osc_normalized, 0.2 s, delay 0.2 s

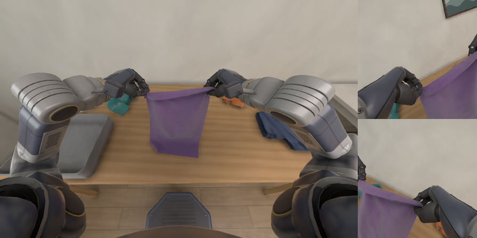R 435 -106 1156, 36 37 -86, 91 6 41, 0, tips 16 51 120, 27 57 126, 4 54 125, -13 50 122, -28 52 110. L 437 122 1155, 35 -38 -86, -91 10 -41, 0, tips 18 -47 121, 22 -61 127, 4 -56 126, -13 -49 122, -28 -51 109. Base. Head 0 52. Camera 109 0 1426, 62 0 -79, 0 -100 0

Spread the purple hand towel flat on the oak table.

[0.132, 0.003, -0.126, -0.024, -0.010, -0.025, 1.00, 0.000, 0.000, 0.000, 0.000, 0.000, 0.000, 0.000, 0.000, 0.000, 0.000, 0.000, 0.000, 0.000, 0.000, 0.000, 0.125, -0.004, -0.126, 0.028, -0.010, 0.024, 1.00, 0.000, 0.000, 0.000, 0.000, 0.000, 0.000, 0.000, 0.000, 0.000, 0.000, 0.000, 0.000, 0.000, 0.000, 0.000, 0.000, 0.000, 0.000, 0.000, 0.000]
